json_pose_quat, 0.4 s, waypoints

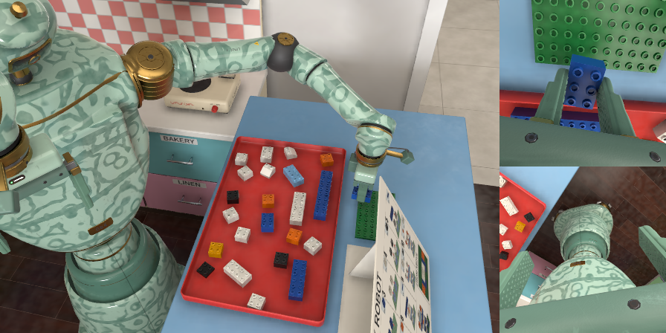R 404 -78 473, 0 0 -100, 0 -100 0, 110. L 436 583 65, 0 -2 -100, 55 -84 2, 30. Base. Camera 893 -48 964, -58 37 -73, 59 80 -6
{"right": {"position": [0.404, -0.078, 0.473], "rotation": [0.000, 1.000, 0.000, 0.001], "gripper": 0.110}, "left": {"position": [0.436, 0.583, 0.065], "rotation": [0.010, 0.959, 0.284, -0.004], "gripper": 0.030}, "base": [0.000, 0.000, 0.000]}

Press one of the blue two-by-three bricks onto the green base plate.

{"right": {"rotation": [0.000, 1.000, 0.000, 0.000]}, "left": {"position": [0.467, 0.621, 0.042], "rotation": [0.005, 0.937, 0.348, 0.000], "gripper": 0.000}}
